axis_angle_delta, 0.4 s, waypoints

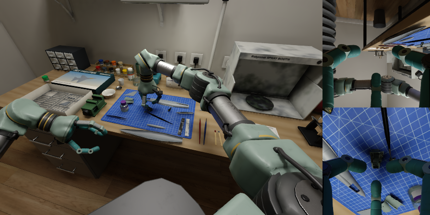R 634 -275 37, 0 0 -100, 27 96 0, 34, tips 0 -25 132, 21 13 132, -22 12 132. L 489 -8 85, -40 -75 -53, 89 -17 -42, 58, tips 0 37 146, 32 -19 147, -32 -19 147. Camera 101 -43 495, 67 -39 -64, -50 -87 0

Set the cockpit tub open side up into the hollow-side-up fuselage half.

right position: 0.1 -0.1 -2.7; rotation: 0.09 0.20 -0.97 0.5; gripper: 3.4; thumb: 0.0 0.0 0.0; index: 0.0 0.0 0.0; middle: 0.0 0.0 0.0
left position: 0.0 0.0 0.0; gripper: 5.9; thumb: 0.0 0.0 0.0; index: 0.0 0.0 0.0; middle: 0.0 0.0 0.0
